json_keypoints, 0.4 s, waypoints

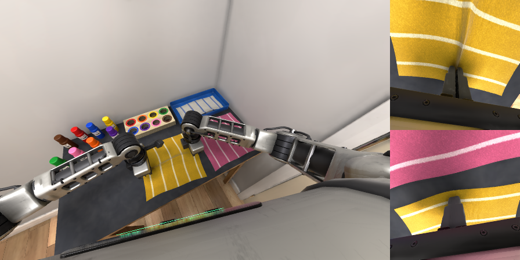R 368 -60 774, 0 0 -100, -98 -22 0, 0. L 324 139 773, 0 0 -100, -98 -21 0, 2. Base. Head -12 55. Camera 110 -15 1313, 56 -12 -82, -21 -98 0
{"right": {"points": [367.7, -59.5, 894.0, 377.4, -57.4, 774.0, 357.9, -61.7, 774.0]}, "left": {"points": [323.5, 138.6, 893.4, 313.1, 136.3, 773.4, 334.8, 141.0, 773.5]}, "base": [0.0, 0.0, 0.000], "head": [-0.208, 0.960]}

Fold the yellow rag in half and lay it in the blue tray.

{"right": {"points": [367.2, -60.3, 896.8, 397.4, -53.2, 777.1, 338.9, -66.5, 776.6]}, "left": {"points": [323.1, 139.6, 890.4, 314.4, 137.6, 770.4, 334.0, 141.9, 770.5]}, "head": [-0.209, 0.960]}
